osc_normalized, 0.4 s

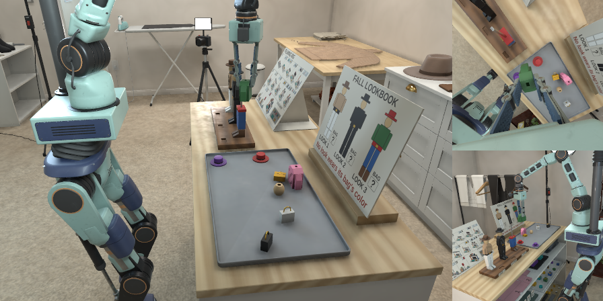R 502 50 285, 0 0 -100, 93 -37 0, 31. Base. Camera 319 -1039 586, 9 89 -45, 99 -11 -2

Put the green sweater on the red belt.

[0.033, 0.573, 0.296, -0.015, -0.004, 0.398, 0.67, 0.000, 0.000, 0.000]
